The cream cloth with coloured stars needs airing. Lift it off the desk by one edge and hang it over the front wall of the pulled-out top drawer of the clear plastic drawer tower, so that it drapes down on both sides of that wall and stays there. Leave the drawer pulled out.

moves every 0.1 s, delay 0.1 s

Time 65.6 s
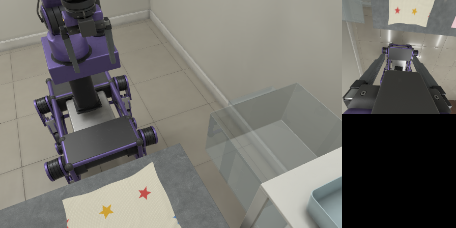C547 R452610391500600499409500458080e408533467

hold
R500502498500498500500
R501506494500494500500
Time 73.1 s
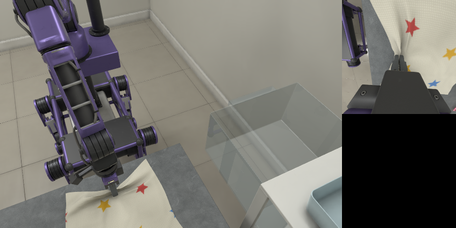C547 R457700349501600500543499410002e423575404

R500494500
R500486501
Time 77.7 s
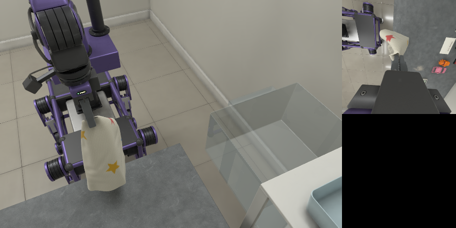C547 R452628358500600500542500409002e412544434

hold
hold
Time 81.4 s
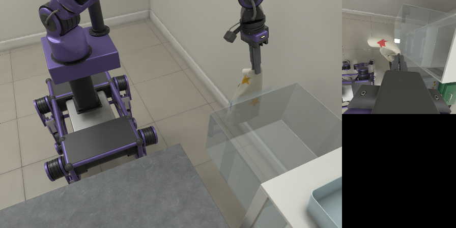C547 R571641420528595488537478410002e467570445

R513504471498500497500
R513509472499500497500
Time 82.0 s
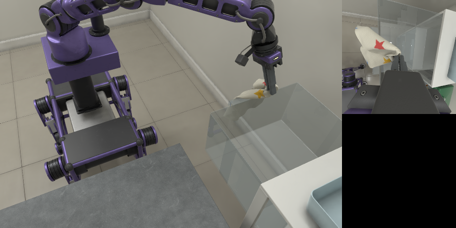C547 R578648404534593485536473411002e473584439

R507528485
R504530490499500499500
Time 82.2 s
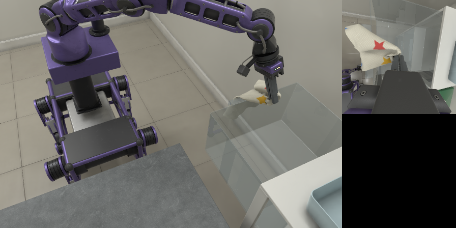C547 R580656399536592485535472411002e474589437

R503532495
R500532500500500501500
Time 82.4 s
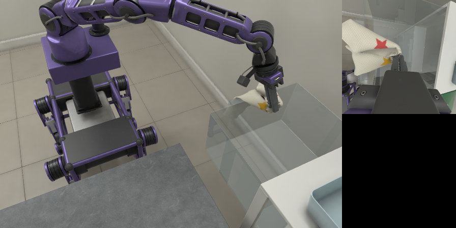C547 R581661398536592484535471411002e475592436

R498531504501500502500
R496530508501500503500
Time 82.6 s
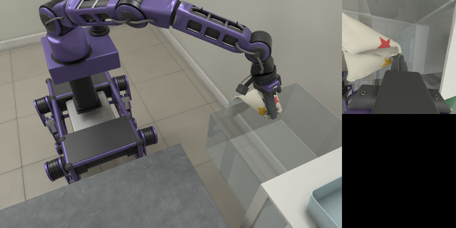C547 R581668398535592485536472411002e476595436

R495527512501500504500
R495521512501500503500
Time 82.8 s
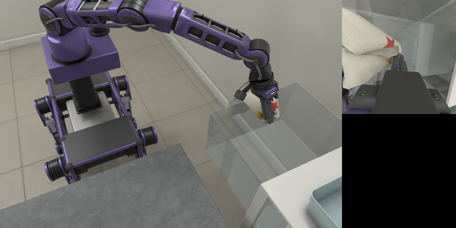C547 R580675400533593486536474411002e477597437

R496513509501500502500
R497506505501500502500
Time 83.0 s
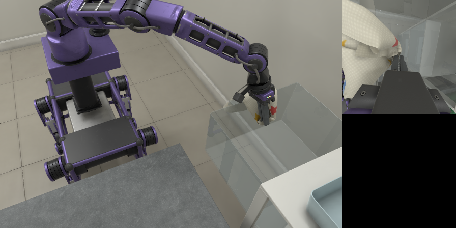C547 R579679403531594486537475410002e478597437

hold
hold
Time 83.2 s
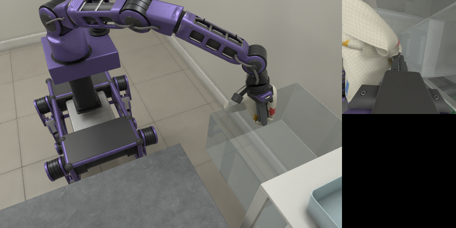C547 R579680404530595487537476410002e478598437

hold
hold
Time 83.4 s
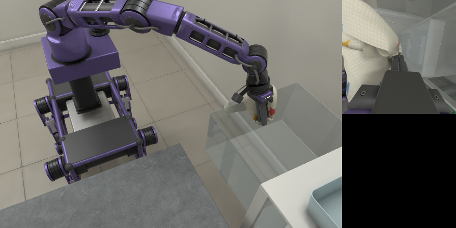C547 R579680404530595487537476410002e478598437

hold
hold
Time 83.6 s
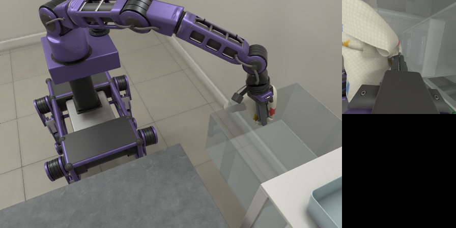C547 R578680404530595487537476410002e478598437

R501500497499500498534
R503500494499500496500
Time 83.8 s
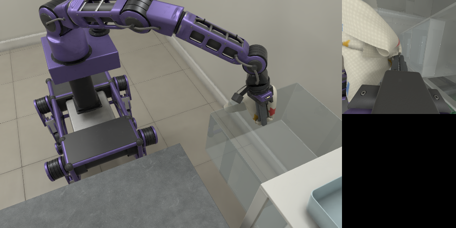C547 R579680403531594487537475410006e478597437

R504499493499500496500
R504499493499500497500
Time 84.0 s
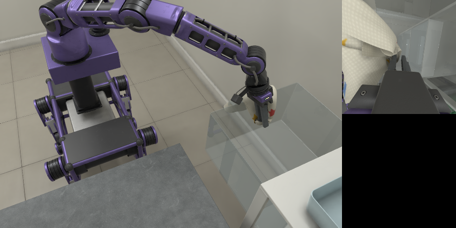C547 R579680402533593486536474410028e477597436

R505496492498500498500
R506492489498500497500
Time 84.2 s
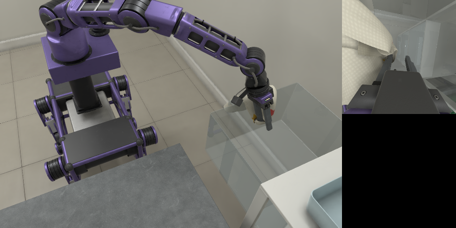C547 R580679400535593485536472411036e477597436

R508484486499500497500
R508475483499500498500
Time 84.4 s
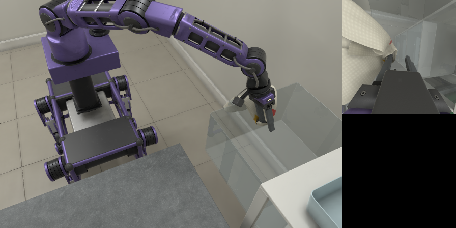C547 R582675397537591484535470411036e477598435

R505466489499500498500
R501457498
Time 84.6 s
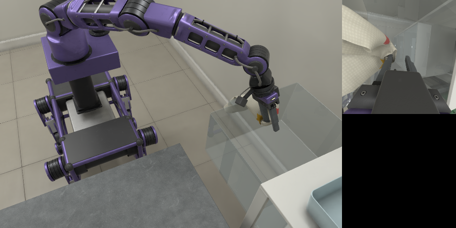C547 R583671394538591483535469411036e477598435

R498452504
R497454508
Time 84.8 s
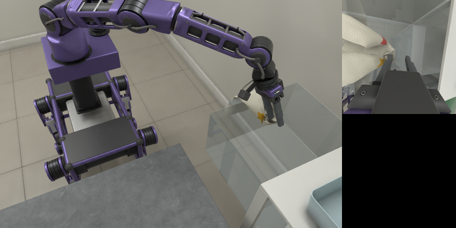C547 R583660394539590483534469412036e476593436

R497454509
R497454508
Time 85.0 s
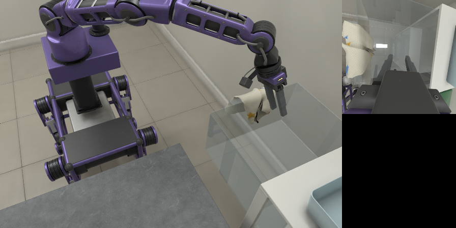C547 R582648397539590483534469411036e474588438

R497459507500500499500
R497465506
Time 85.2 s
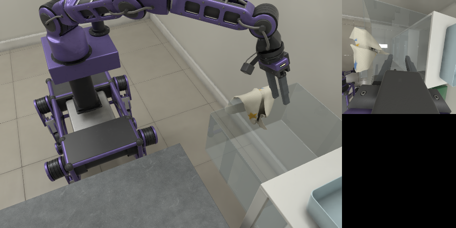C547 R582640398539590483534468411036e473584439

R497475504
R499484503
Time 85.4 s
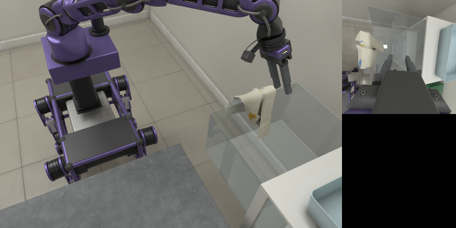C547 R581633399540590483534468411036e473582440

R500492502
hold
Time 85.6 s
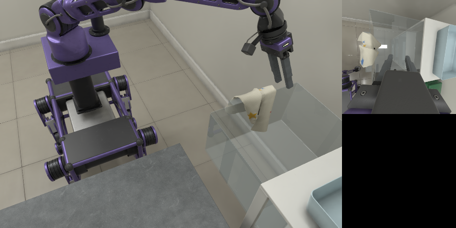C547 R581630400540590483534468411036e473582440

hold
hold
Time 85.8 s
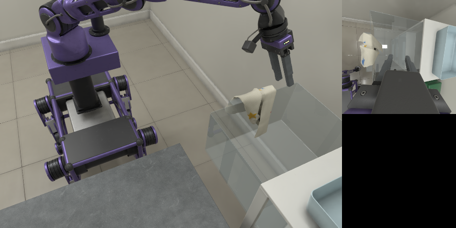C547 R581630400540590483534468411036e473582440

R500500499499500499500
hold
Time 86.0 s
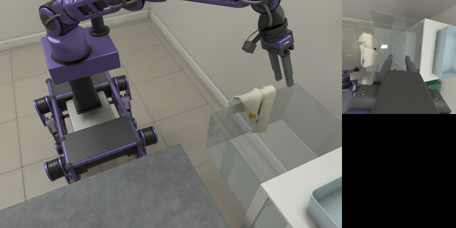C547 R581630400540590483534468412036e472581440

R499500500500500500500
hold
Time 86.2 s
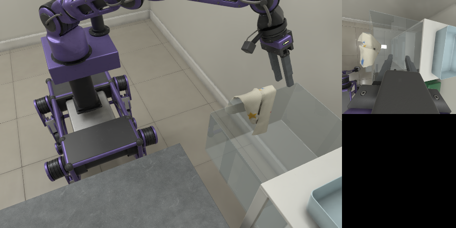C547 R581630400541590482534467412036e472581440

hold
hold
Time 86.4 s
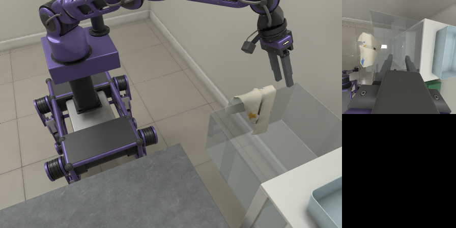C547 R581630400540590483534468412036e472581440

hold
hold
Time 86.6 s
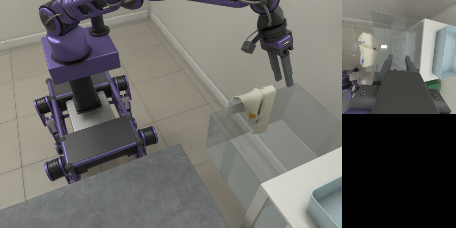C547 R581630400540590483534468412036e472581440

hold
hold
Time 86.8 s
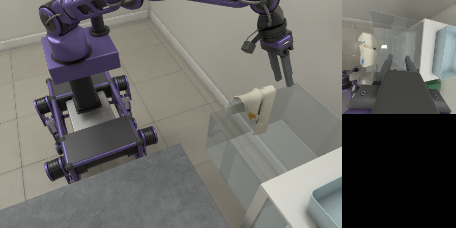C547 R581630400540590483534468412036e472581440

hold
hold
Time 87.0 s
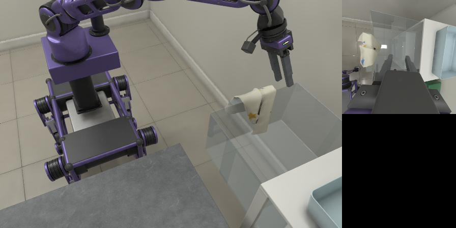C547 R581630400540590483534468412036e472581440

hold
hold
hold
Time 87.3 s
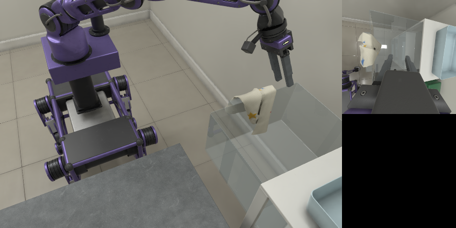C547 R581630400540590483534468412036e472581440

hold
hold
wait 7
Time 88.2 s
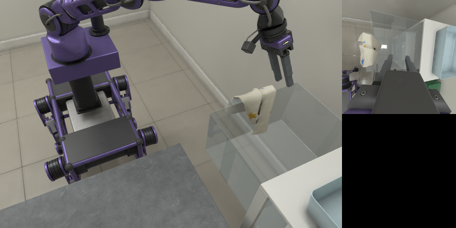C547 R581630400540590483534468412036e472581440

hold
hold
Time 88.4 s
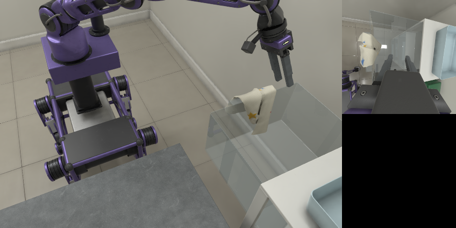C547 R581630400540590483534468412036e472581440

done
